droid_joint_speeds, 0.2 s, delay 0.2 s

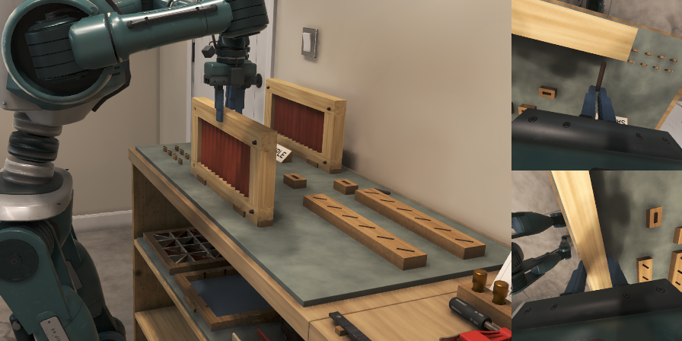R joints 104 -1 -98 87 -76 83 -16, 391 90 204, 0 -1 -100, 98 21 0, 35. L joints 109 59 -110 106 -78 87 -124, 431 287 194, -7 -1 -100, -21 98 0, 7. Torso joints 462. Base. Camera 131 -1316 484, 22 94 -27, 98 -22 4

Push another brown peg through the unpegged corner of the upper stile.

[0.00, 0.00, 0.00, 0.00, 0.00, 0.00, 0.00, 1.00, 0.00, 0.02, 0.00, 0.03, 0.00, 0.00, 0.01, 1.00, 0.000, 0.000, 0.000, 0.00]
